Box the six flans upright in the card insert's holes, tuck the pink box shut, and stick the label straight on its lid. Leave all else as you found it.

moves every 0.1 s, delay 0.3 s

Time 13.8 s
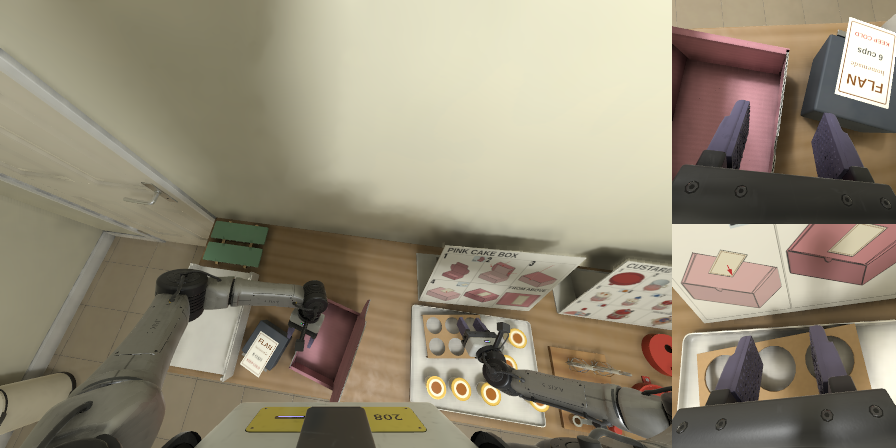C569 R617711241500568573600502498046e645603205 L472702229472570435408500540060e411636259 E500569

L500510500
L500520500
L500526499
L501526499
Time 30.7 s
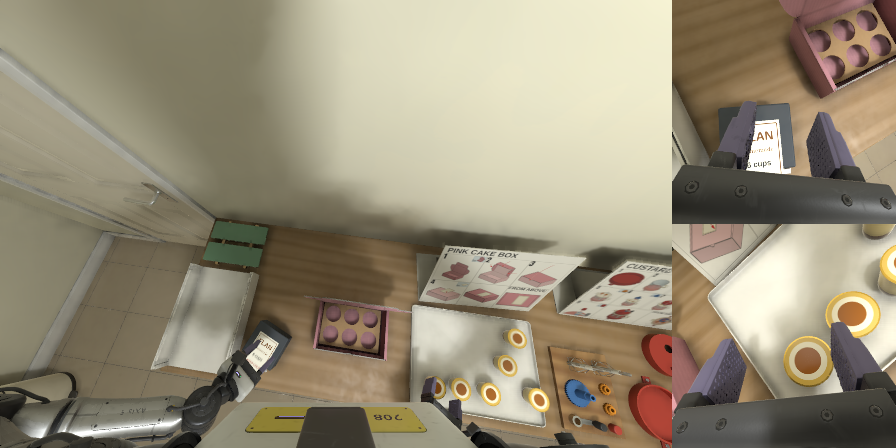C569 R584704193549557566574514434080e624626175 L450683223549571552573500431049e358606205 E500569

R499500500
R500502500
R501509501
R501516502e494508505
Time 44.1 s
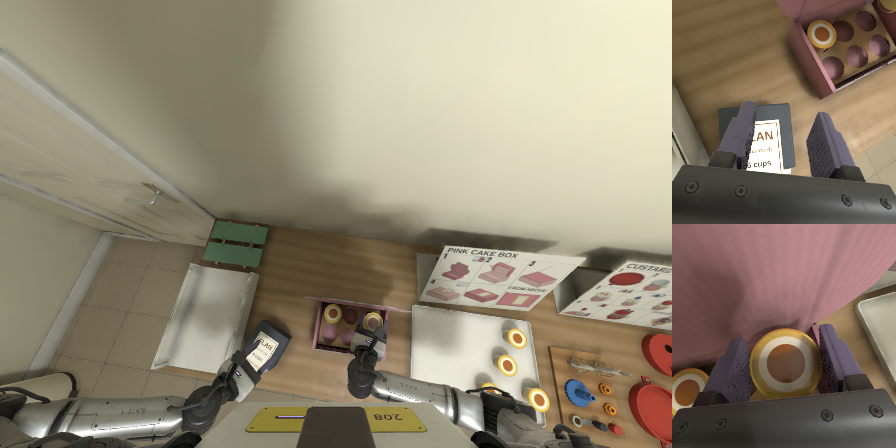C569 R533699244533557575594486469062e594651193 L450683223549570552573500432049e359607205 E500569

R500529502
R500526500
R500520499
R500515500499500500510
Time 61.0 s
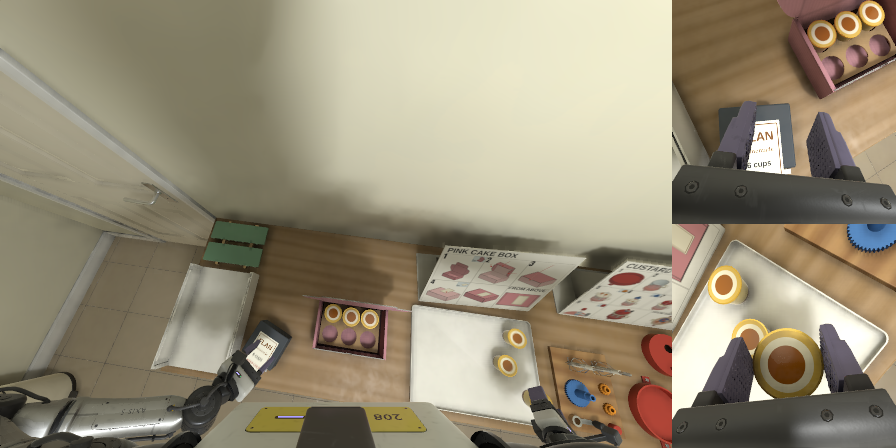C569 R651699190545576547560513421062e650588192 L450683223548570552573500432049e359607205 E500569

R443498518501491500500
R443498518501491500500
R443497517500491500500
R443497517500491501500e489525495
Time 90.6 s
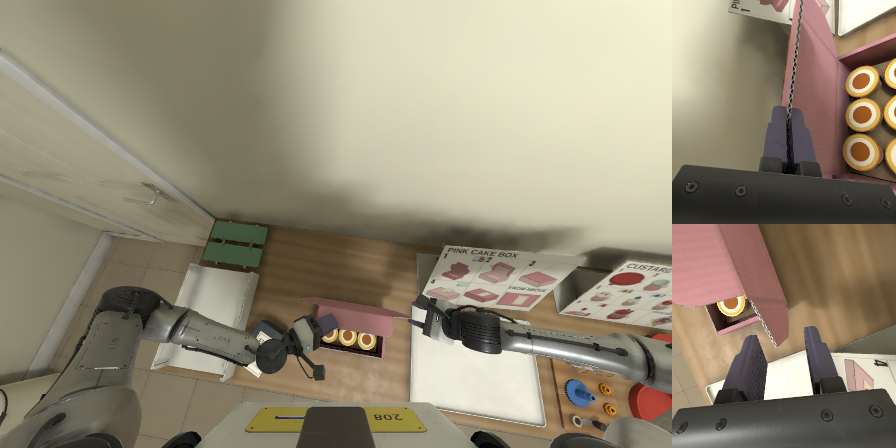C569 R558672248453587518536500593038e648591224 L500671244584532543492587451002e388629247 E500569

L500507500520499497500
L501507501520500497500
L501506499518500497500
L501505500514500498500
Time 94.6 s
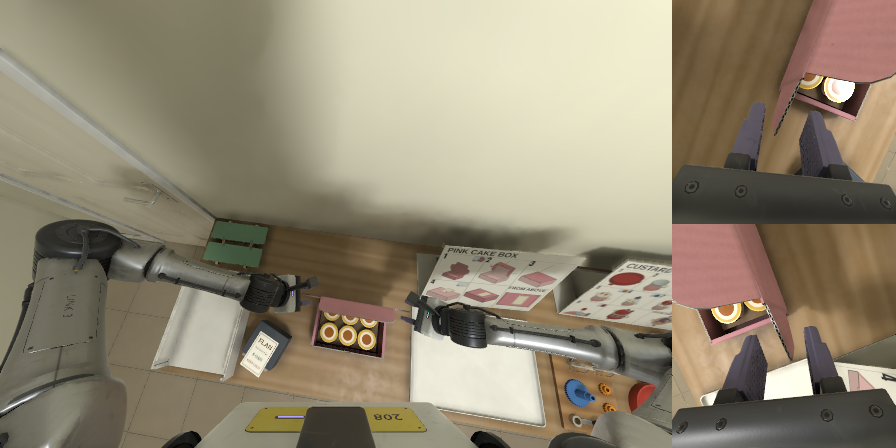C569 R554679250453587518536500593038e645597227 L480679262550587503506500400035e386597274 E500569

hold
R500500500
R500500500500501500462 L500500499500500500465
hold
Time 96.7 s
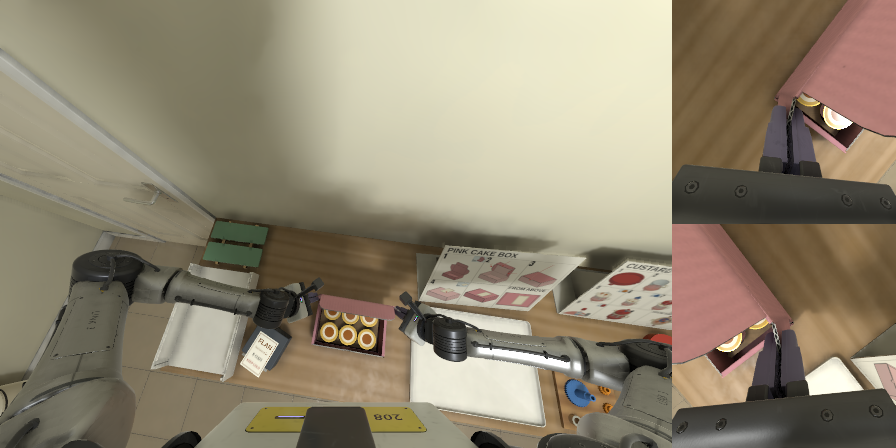C569 R549685249461586533564499577002e640611222 L483685259547586519536501407002e387614263 E500569

R495500496501519500500 L503501495501481500500
R495500496501520500500 L503501495501481500500
R495500495502520500500 L503501494501480499500
R495500496502519501500 L503501494502481499500
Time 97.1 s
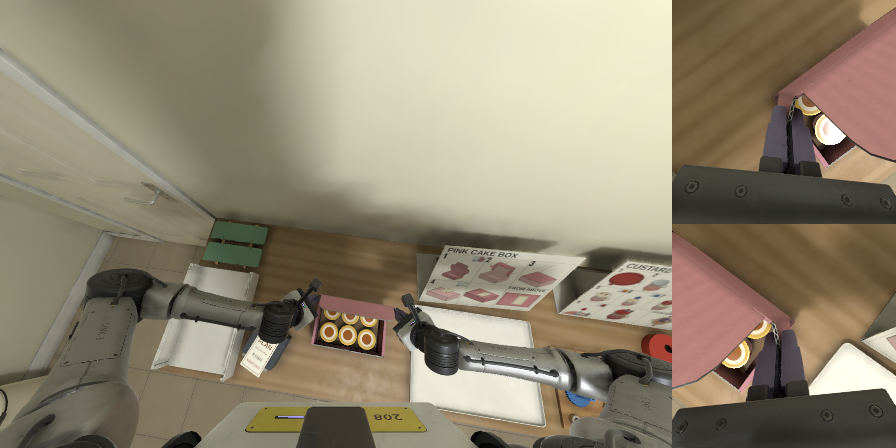C569 R548685247472586542583499556002e637617217 L484685258540586531561501421002e388623255 E500569

R495501496503519501500 L503501494502481499500
R495501495504519501500 L503502494503481498500
R495501495504519501500 L503502494504481498500
R495501494505518501500 L503502494504481497500
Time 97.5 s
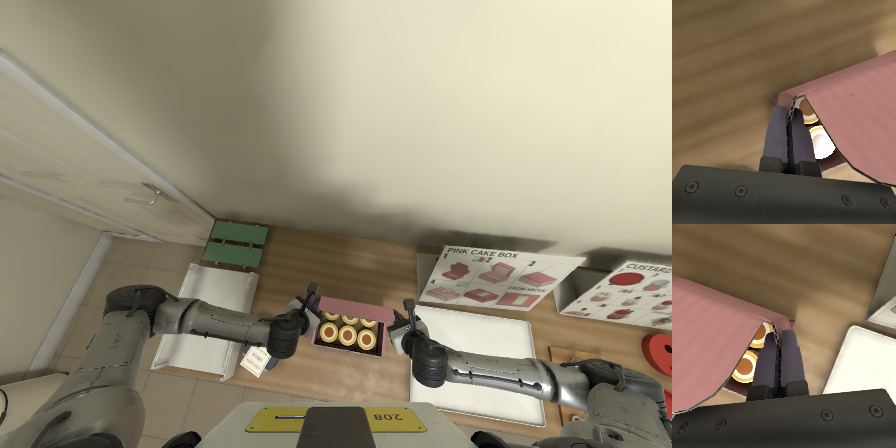C569 R546686246485585551595498531002e632625212 L485685256531585544580502440002e392631248 E500569

R495502494505518501500 L503502494505482497500
R495503493507518502500 L502503492506482497500
R495505491510515501500 L501505490509485496500
R495507488513511500500e483512483 L500507487512488496500
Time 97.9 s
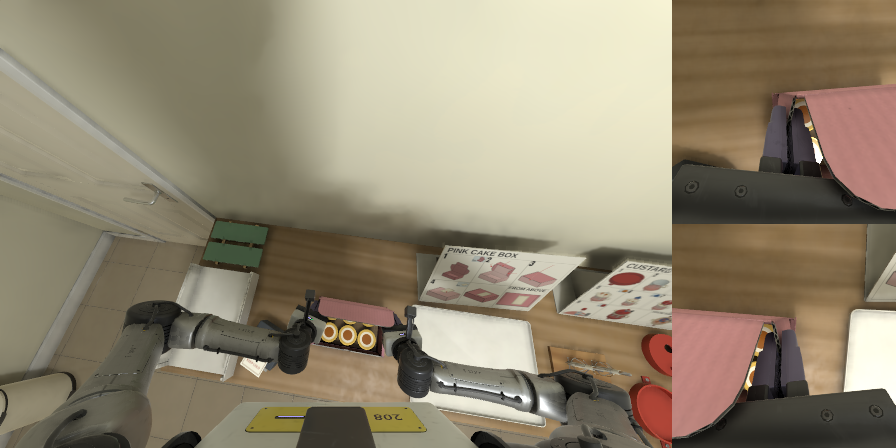C569 R544686244499581558600498505002e624633205 L487686253520581555593502464002e397639240 E500569

R496509485516507499500e486509484 L499509484515493496500
R497510484517503498500 L498511483517497497500
R497512483517501497500 L497512483517500497500
R498513483517500497500 L497513484517500497500
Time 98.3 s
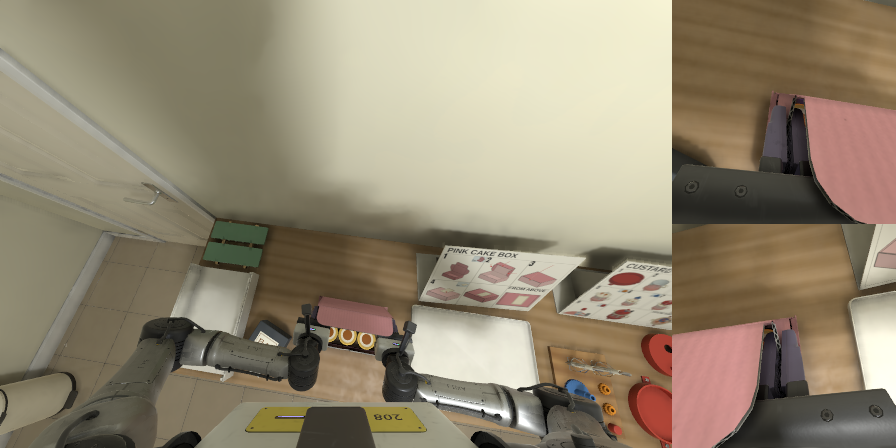C569 R542688240512571569599500483002e617639198 L487688249511571569599500485002e402646231 E500569

R498514484517500497500 L497514485517500498500
R498515486517500497500 L498515486517500498500
R498515487517500498500 L498515487517500497500
R498514488516500498500 L498514488515500497500
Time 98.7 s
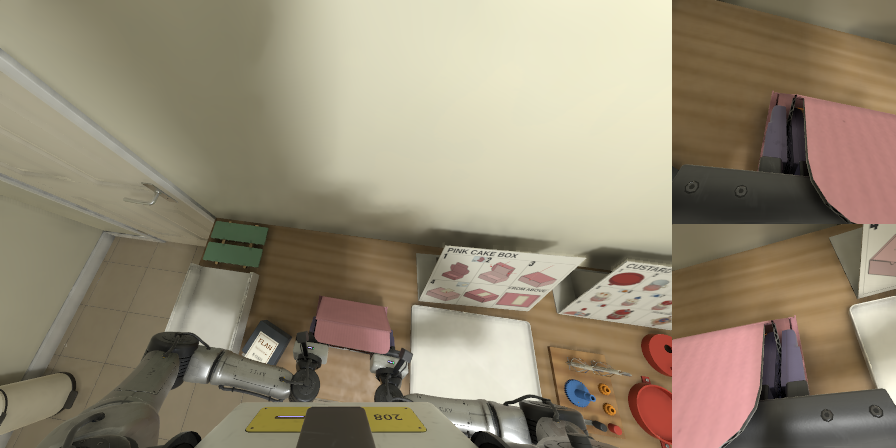C569 R541692234516550585598502481002e611642191 L486692243512550586599498487002e404649223 E500569

R498512490512500498500 L498512490512500498500
R499509494509500499500 L499509493509500499500
R500505497
R500502499501500500500 L500502499501500500500
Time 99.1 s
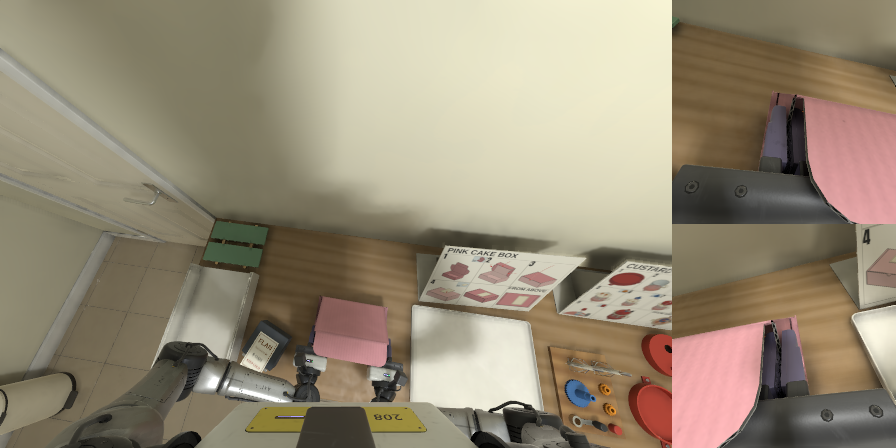C569 R540698229517525595598502482002e604646188 L486698238514526596599497486002e409652217 E500569

hold
hold
R500500500499500501514 L500500500
hold
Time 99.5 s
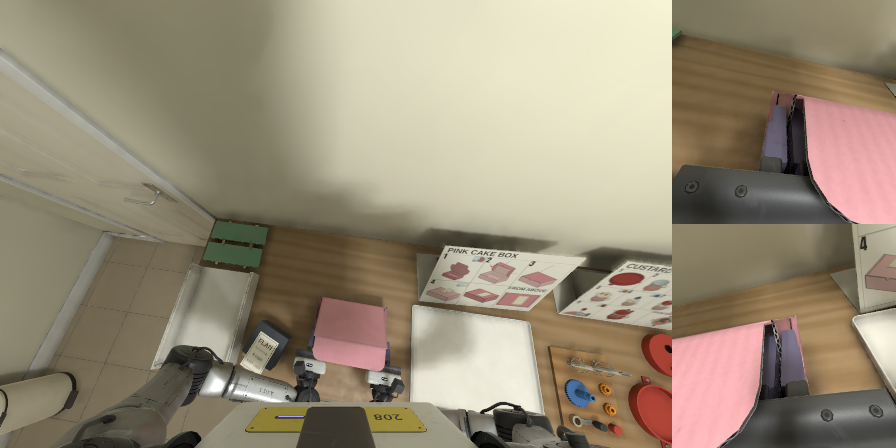C569 R540700227517517597598503482002e600647187 L485700236514517597599498486002e411653216 E500569

hold
R500500500500500500500
R500500498
R498498487
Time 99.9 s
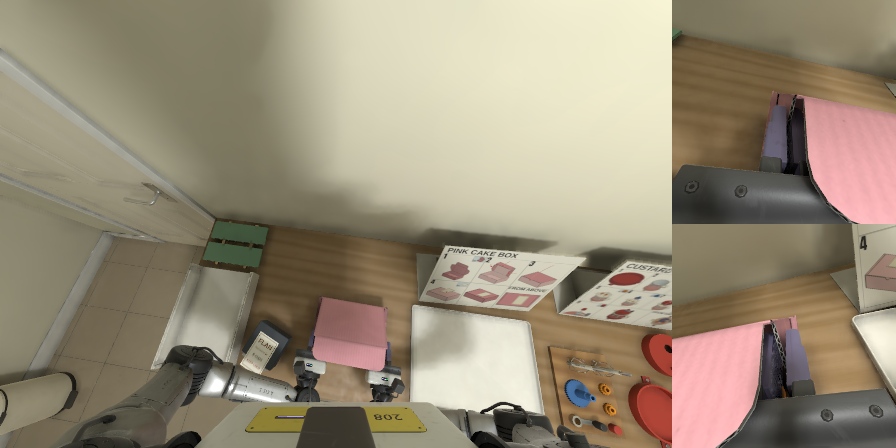C569 R540700227517517597598503482013e600647187 L485700236514517597599498486002e411653216 E500569

R497495476499500500500
R506490474496495498500
R518486481493490496500e533482501
R527485493491486495500
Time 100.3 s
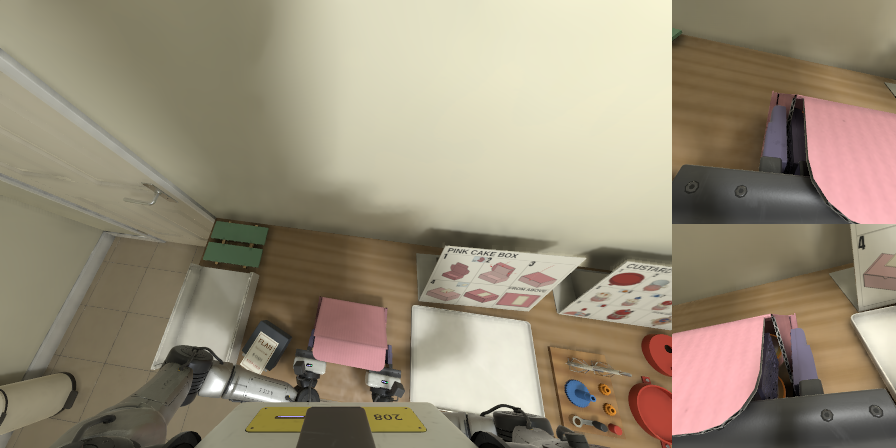C569 R540700224517517597598503482016e600647186 L485700236514517597599498486002e411653216 E500569

R524486502491485495484
R516487512491485494500
R506487517490485494500
R500486520490484494500
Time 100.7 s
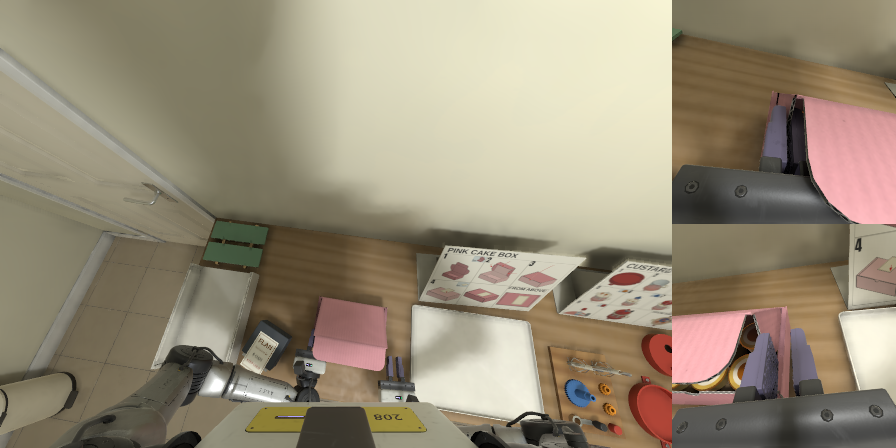C569 R547694217504527596600496497016e611641185 L485700236514517597599498486002e411653216 E500569

R499485520490484495500
R499486520490484495500
R498487520490484494500
R494490520490484494500
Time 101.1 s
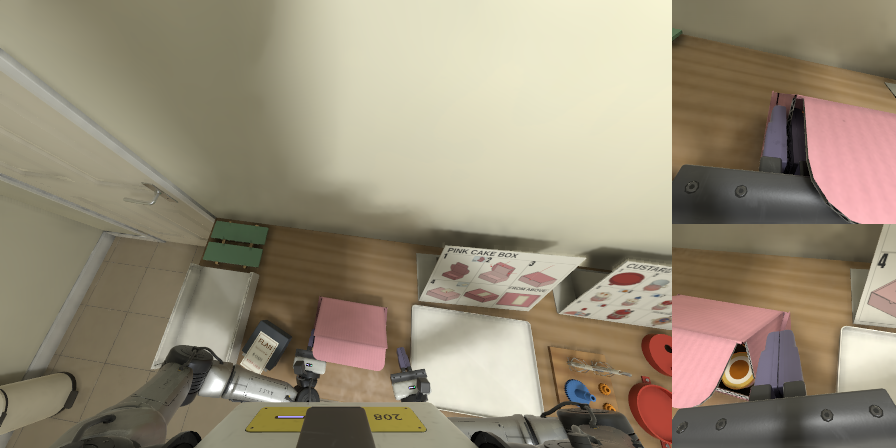C569 R549689224486541590597489520000e625631193 L485700236514517597599498486002e411653216 E500569

R490493520490485495500
R484499520490485495500
R480503520490484495500
R475507520490484495500e494507531
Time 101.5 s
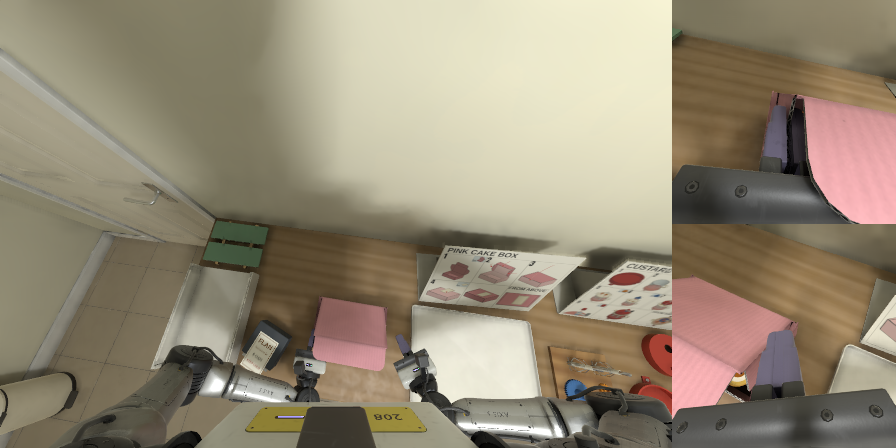C569 R547684233471555579589486543000e633623201 L485700236514517597599498486002e411653216 E500569

R474509519490484494500e490509535
R474510519490485494500
R474510519490485494500
R474510519490485495500
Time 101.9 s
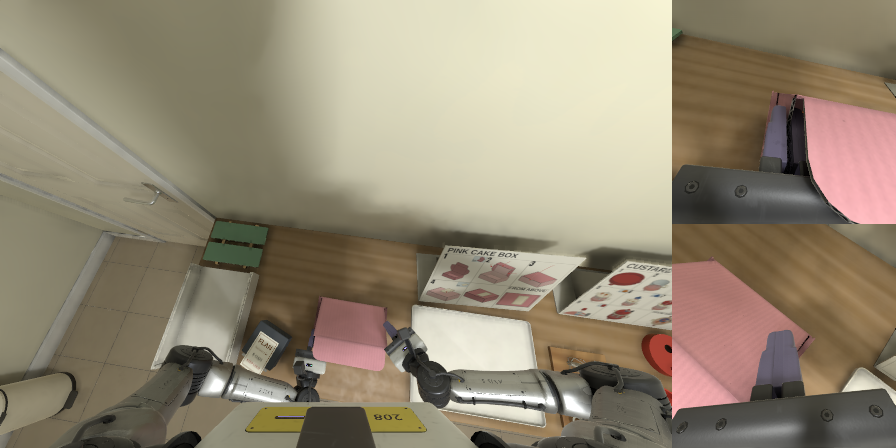C569 R539686241460567562577487563000e633623212 L485700236514517597599498486002e411653216 E500569

R474509520489484495500
R475509519489484494500
R474511518490485494500
R472517506492488495500
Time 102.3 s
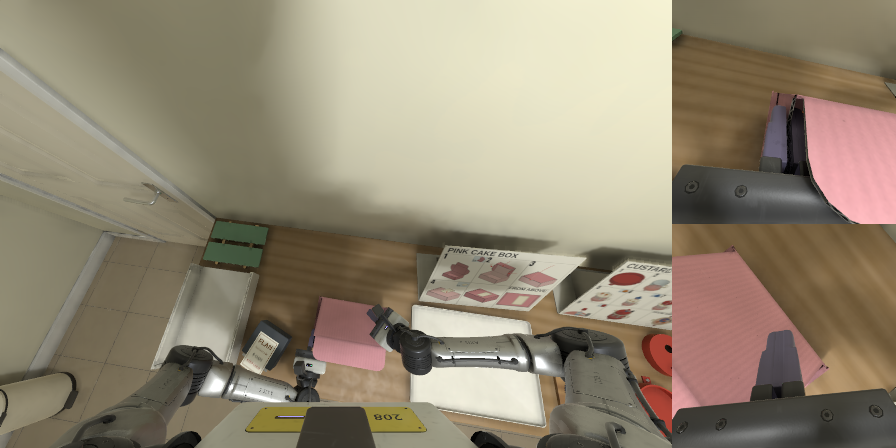C569 R528690249455578543560492579000e627627227 L485700236514517597599498486002e411653216 E500569

R471522495494492497500
R478523487
R488518488
R496510491
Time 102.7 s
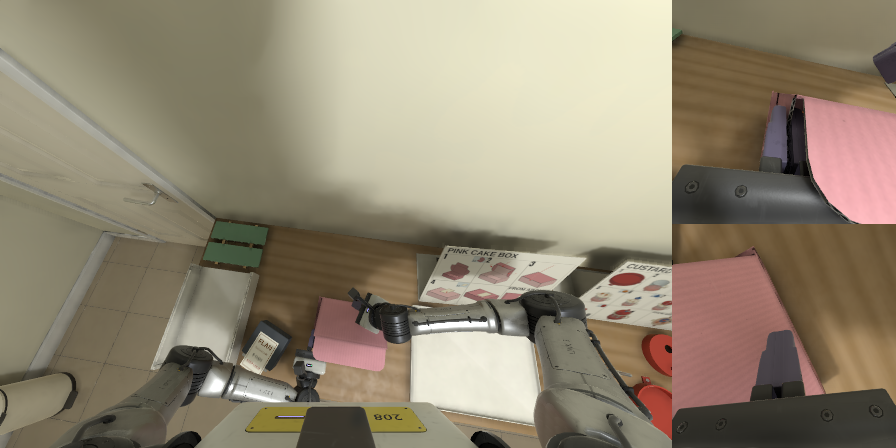C569 R516696254454586523543499590000e617628246 L485700236514517597599498486002e411653215 E500569

hold
hold
L501500500500500500514
hold
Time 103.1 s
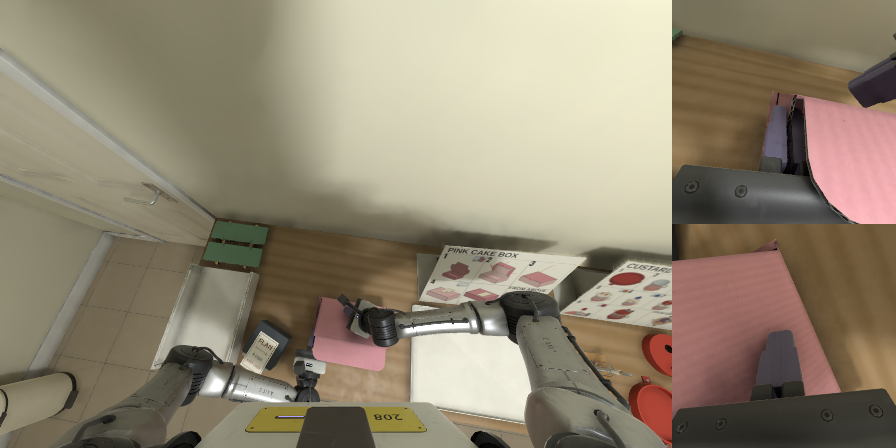C569 R511702250454586521542500591000e609634246 L485700236514517597599498486002e411653216 E500569

hold
hold
hold
R500501500
R500501499 L499500497
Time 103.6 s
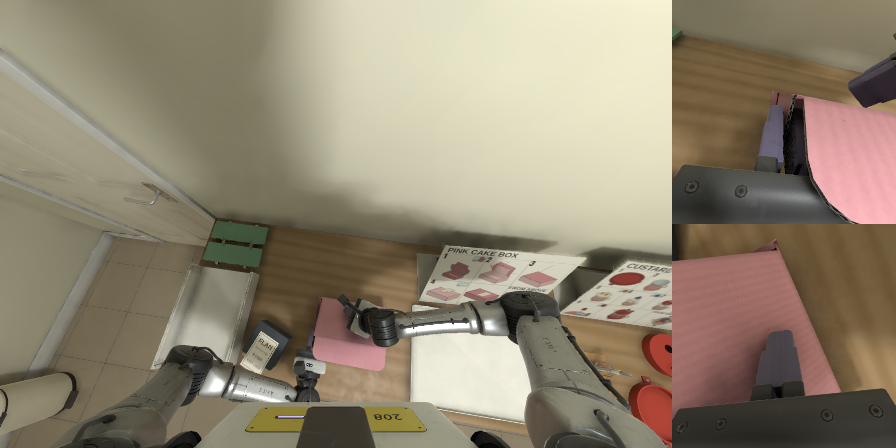C569 R512702250454586521542500591000e609634246 L485700236514517597599498486011e411653216 E500569

R500502499 L497498486
R500503498 L496495471e496500480
L495492456499500500500e493499468
L496489449498502500484e492498462
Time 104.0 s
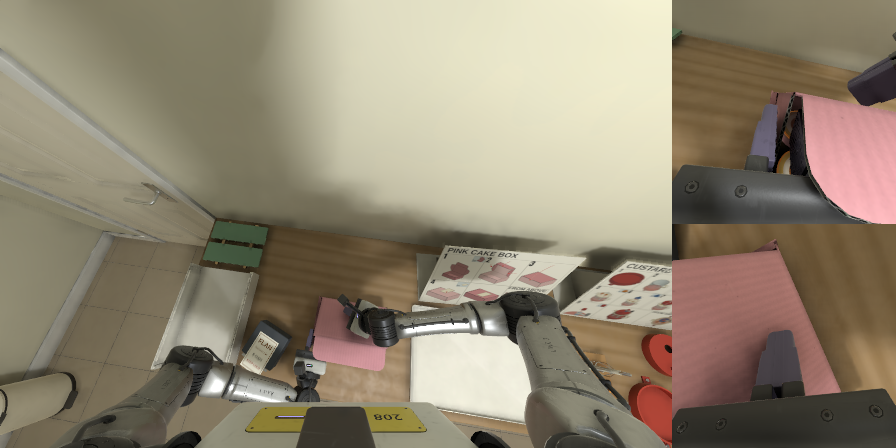C569 R512702250454586521542500591000e609634246 L485700235514517598599498486016e411653215 E500569

L506485455495506502500e493497471
L520482466491511504500e496498486
L530480480489513505500e500500499
L532482488488514505500
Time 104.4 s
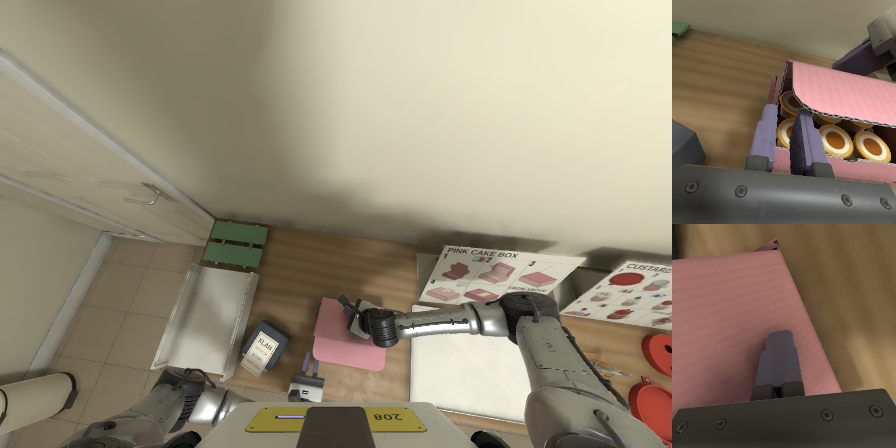C569 R512702250454586521542500591000e609634246 L484696217516519597599498484016e409652204 E500569

L534482492488515505500
L534483494488515505500
L532490501489513504500
L528500510492509503500e514505516
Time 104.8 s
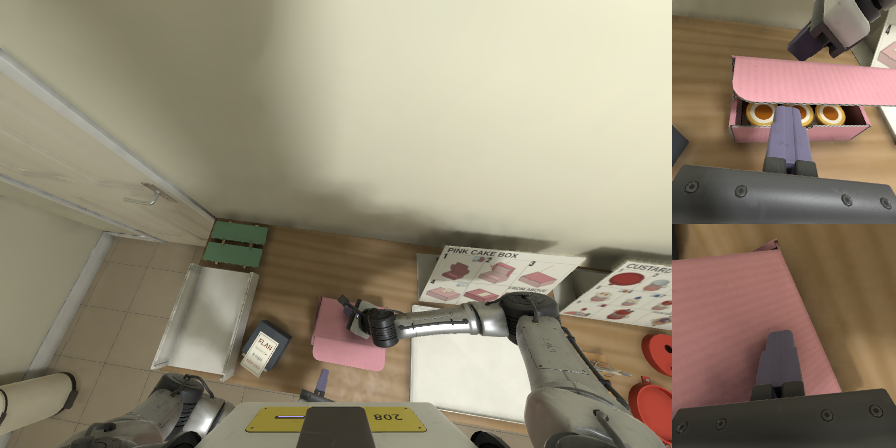C569 R512702250454586521542500591000e609634246 L495689209531536588594501466000e409652201 E500569

L520510514496505502500
L512516513
L505519508
L503519507
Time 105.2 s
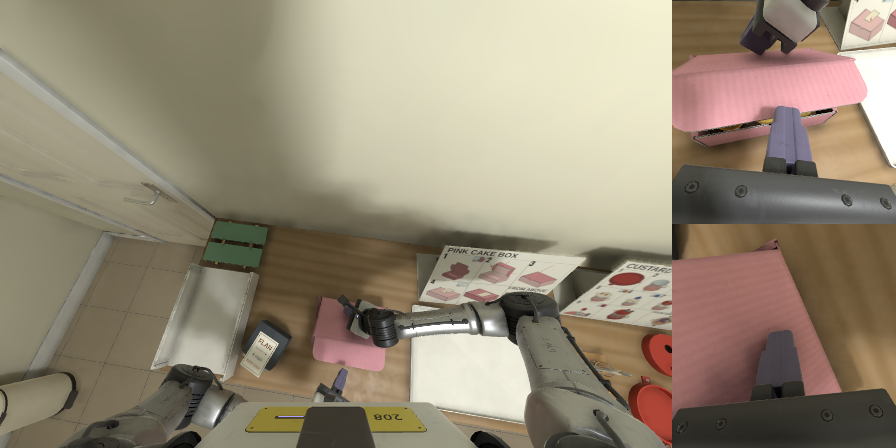C569 R512702250454586521542500591000e609634246 L508686211542549576588500452000e412654205 E500569

L503519509
L502518511
L502516513
L502514514500500500500
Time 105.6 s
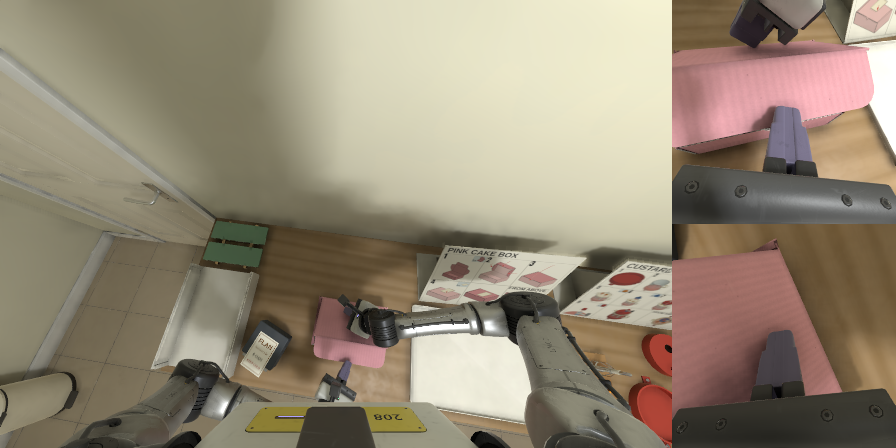C569 R512702250454586521542500591000e609634246 L510694214542550576587500451000e416655208 E500569

L501511515498500501500
L498509514497500501500
R500503498 L498508511496500502500
R499504497 L497509507496500503500
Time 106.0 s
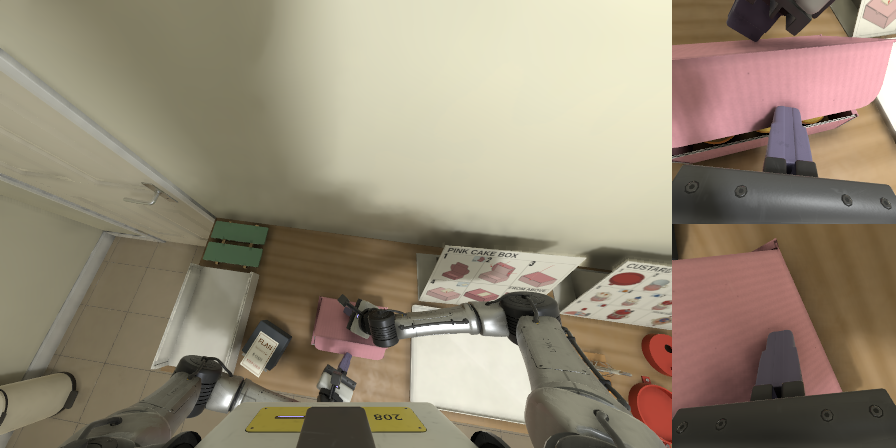C569 R512702250454586521542500591000e609634246 L511700218542551575587500451000e417655210 E500569

R499505496 L497510503496499503500
R499505496 L497511501497499503500
L497508501498499502500
R500503498
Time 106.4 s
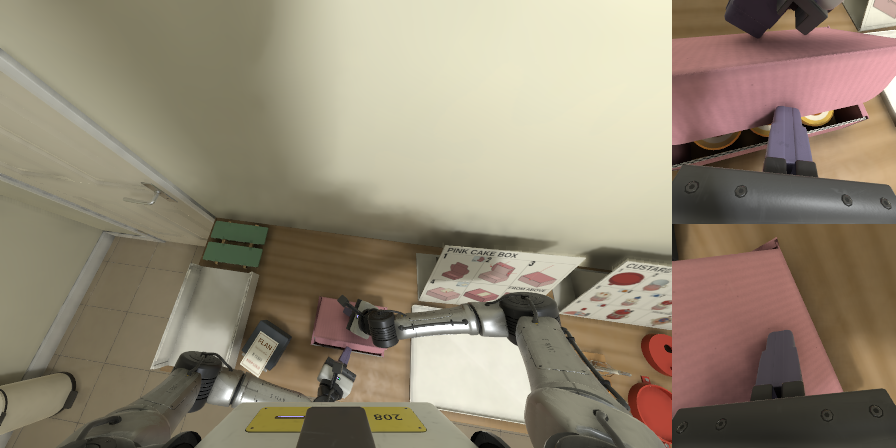C569 R511702249454586522542499591000e609634245 L511703221542556572587500450000e417655212 E500569

hold
hold
R499504498499499499500 L497505501499499501500
R498506497 L496510500498498501500e502501501
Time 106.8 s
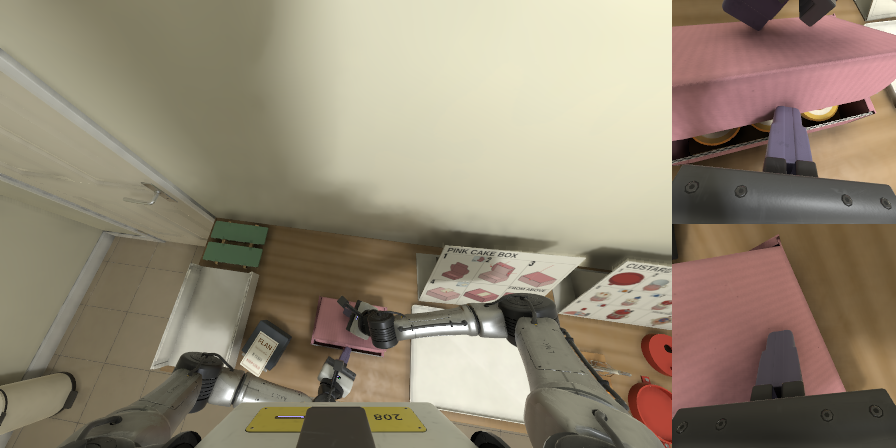C569 R511703249454586522542500591000e609635245 L511705220540559570587500450000e417655212 E500569

R498507496 L496514499497498502500e504501501
R498508496 L496515498497499502500
R499508496 L497514498497499502500
R499507497 L497512498498499502500
R499506498 L496505497
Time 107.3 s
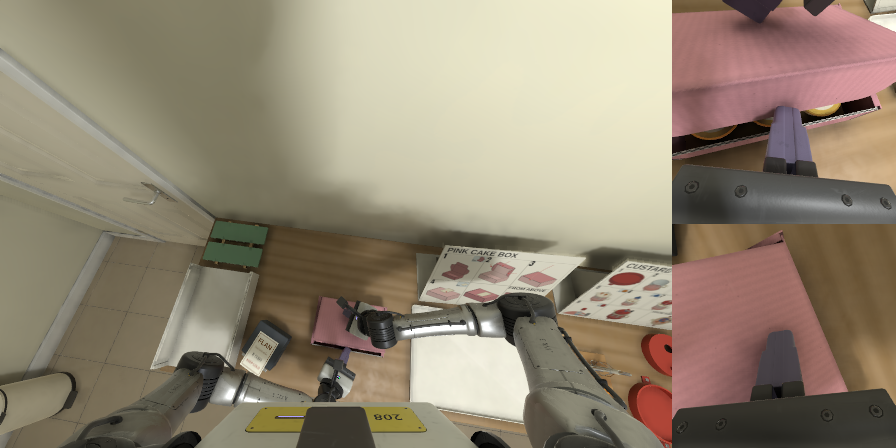C569 R511704248455587521541500591000e608635245 L510709219539561569587500451000e418655212 E500569

R499506498 L495498495
R499507498 L493492493500499500500
R499509497 L491488490
R499508498 L491486485
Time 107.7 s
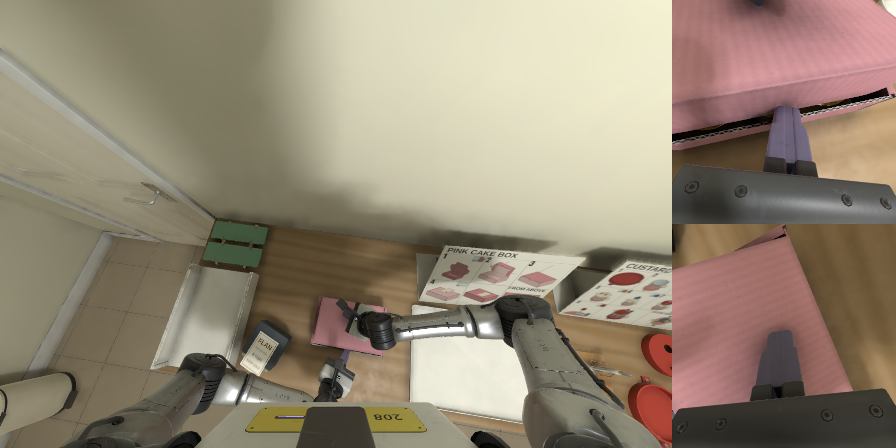C569 R511706247455587521541500591000e607636244 L510713218538564567587500451000e419656211 E500569

R499509498 L491486484
R499509499 L494491490
R499509499 L497496496
R499507500 L500499500
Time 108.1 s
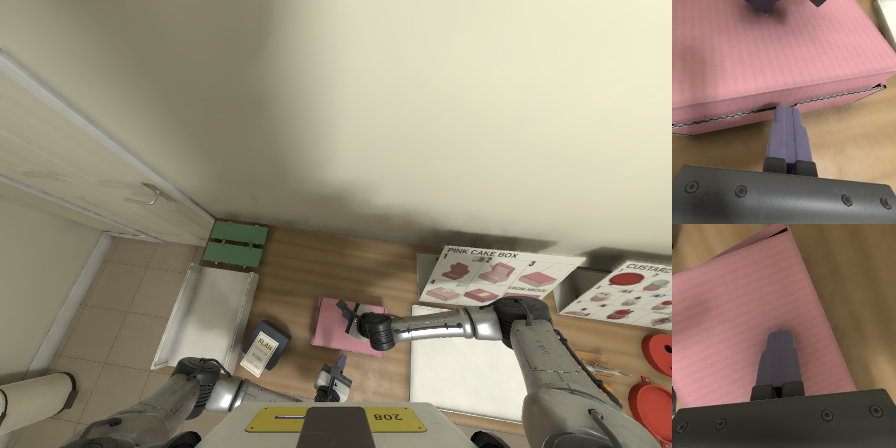C569 R511708246455587520541500591000e607637243 L507709214537564567587500451000e416655209 E500569

R499507500
R499506500
R499505500
hold
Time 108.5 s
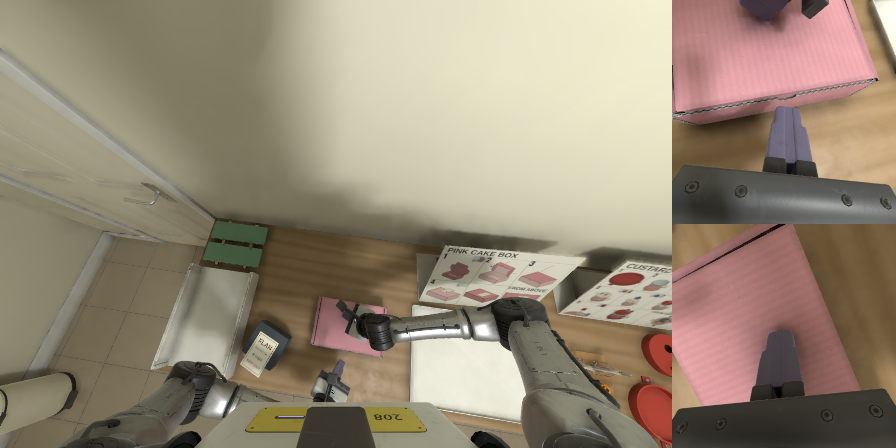C569 R511711246455587520541500591000e606638243 L505706211537564567587500452000e414654207 E500569

hold
R503492500501500501500 L487499499497496495540
R508480500501501502500 L473497498494491490540
R522475500502502505500 L458496497491486485540e462485496
R538478499503504507500 L452494496490483482540e457480495
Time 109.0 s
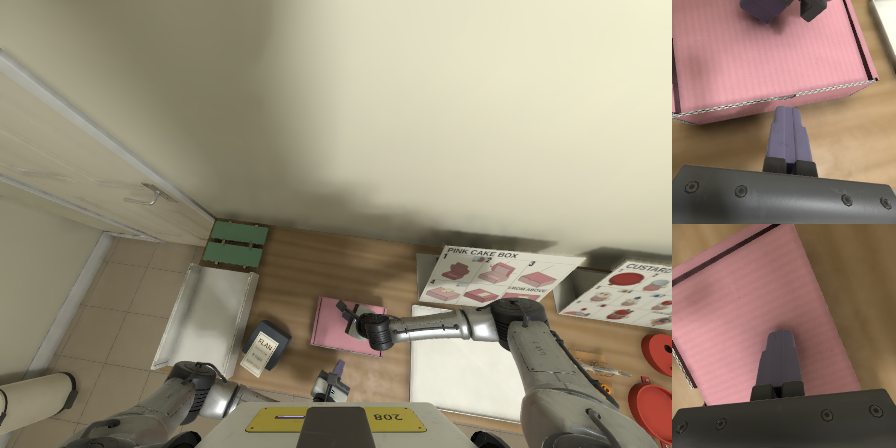C569 R511712246455587520541500591000e606638243 L505706211537564567587500452000e414654207 E500569

R548483497504504508500 L448493495489481480540e453475494
R546486497504504508500 L447493493488480479540e454472492
R537490498504503507500 L446493494489480479540e456470493
R527493498503503505500 L447493493489480479540e459468494
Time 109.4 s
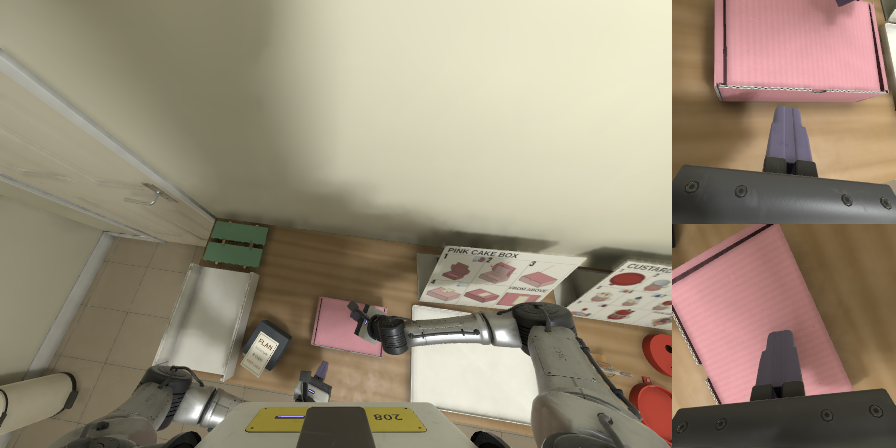C569 R520703246451583524544500590000e617632239 L490704210538564567592478469000e400648205 E500569

R514497499 L446494492488480479538e462466495
L446495492488479479500e465466496
R500500501 L446497492488479478500
L447499492488479478500
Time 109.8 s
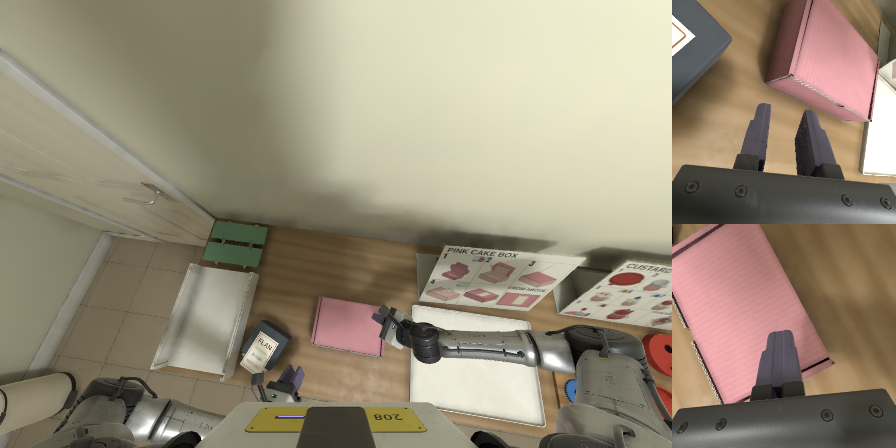C569 R535699245444577531548500588000e631622227 L468701207538564566586448501031e382636203 E500569

L448502493488480479500
L452503494489481481500
L461504495491485485500
L472504497493489489500
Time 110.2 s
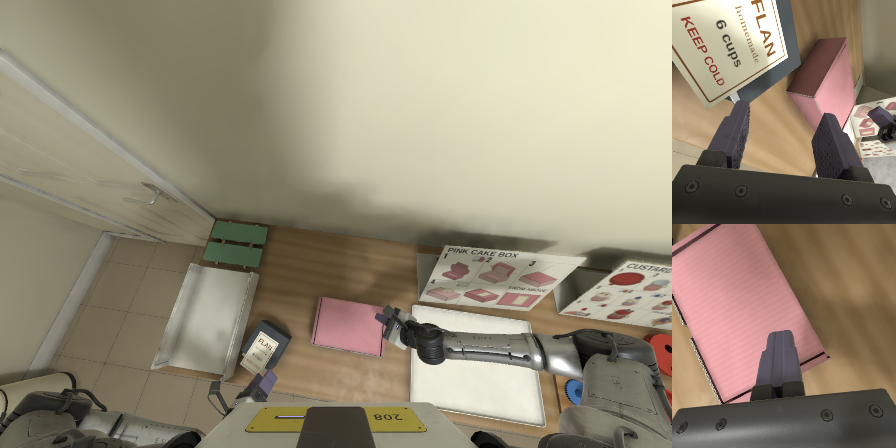C569 R536698245444577531549500587000e632621227 L446700204539564566561428534060e368622201 E500569

L486503499496494494500
hold
hold
hold
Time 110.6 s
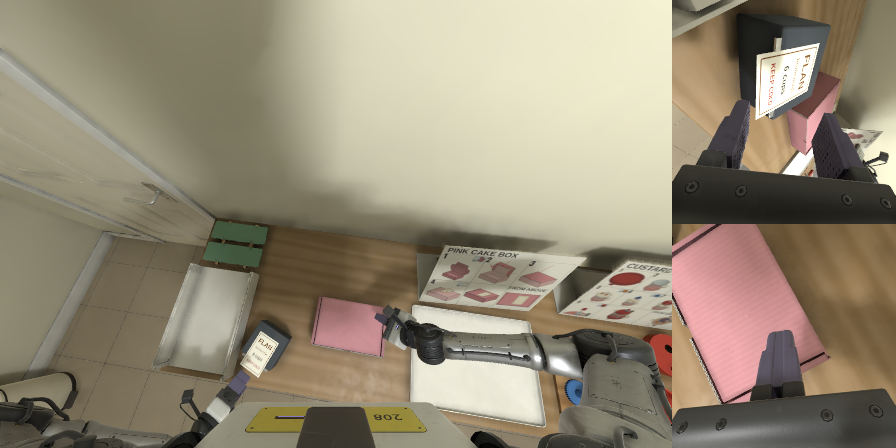C569 R536698245444577531549500587000e632621227 L430701202539564566535423554060e362613200 E500569

hold
L503505505
L506511511
L509514515e507512508
L509514514
